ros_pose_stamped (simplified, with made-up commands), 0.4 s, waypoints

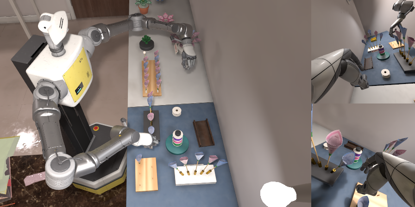R 533 -156 165, -6 19 -98, 95 31 0, 46, tips 14 20 134, 26 82 135, 7 82 135, -11 44 71. L 622 365 244, -4 -34 -94, -64 73 -24, 4, tips 17 -36 122, 18 -65 124, 7 -47 80, -11 -44 71. Base. Camera 811 -779 1397, -20 57 -79, 96 29 -3
right_pose: {position: {x: 0.5326, y: -0.1565, z: 0.1648}, orientation: {x: -0.586, y: -0.804, z: -0.060, w: 0.082}}
right_gripper: {position: 0.0463}
right_thumb: {thumb_x: 0.0135, thumb_y: 0.0195, thumb_z: 0.1337}
right_index: {index_x: 0.0256, index_y: 0.0824, index_z: 0.1353}
right_middle: {middle_x: 0.0070, middle_y: 0.0817, middle_z: 0.1351}
right_ring: {ring_x: -0.0107, ring_y: 0.0436, ring_z: 0.0710}
left_pose: {position: {x: 0.6217, y: 0.3654, z: 0.2440}, orientation: {x: 0.330, y: -0.928, z: 0.154, w: 0.074}}
left_gripper: {position: 0.0043}
left_thumb: {thumb_x: 0.0172, thumb_y: -0.0359, thumb_z: 0.1223}
left_index: {index_x: 0.0184, index_y: -0.0655, index_z: 0.1241}
left_middle: {middle_x: 0.0071, middle_y: -0.0473, middle_z: 0.0799}
left_ring: {ring_x: -0.0111, ring_y: -0.0435, ring_z: 0.0709}
base: {forward: 0.0000, left: 0.0000, turn_left: 0.000}

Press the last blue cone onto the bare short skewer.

right_pose: {position: {x: 0.5037, y: -0.2168, z: 0.1466}, orientation: {x: -0.571, y: -0.821, z: -0.003, w: 0.000}}
right_gripper: {position: 0.0475}
right_thumb: {thumb_x: 0.0137, thumb_y: 0.0196, thumb_z: 0.1337}
right_index: {index_x: 0.0258, index_y: 0.0827, index_z: 0.1353}
right_middle: {middle_x: 0.0070, middle_y: 0.0811, middle_z: 0.1350}
right_ring: {ring_x: -0.0107, ring_y: 0.0438, ring_z: 0.0709}
left_pose: {position: {x: 0.6217, y: 0.3651, z: 0.2441}, orientation: {x: 0.330, y: -0.928, z: 0.154, w: 0.074}}
left_gripper: {position: 0.0036}
left_thumb: {thumb_x: 0.0170, thumb_y: -0.0358, thumb_z: 0.1223}
left_index: {index_x: 0.0183, index_y: -0.0652, index_z: 0.1240}
left_middle: {middle_x: 0.0071, middle_y: -0.0475, middle_z: 0.0801}
left_ring: {ring_x: -0.0111, ring_y: -0.0435, ring_z: 0.0710}
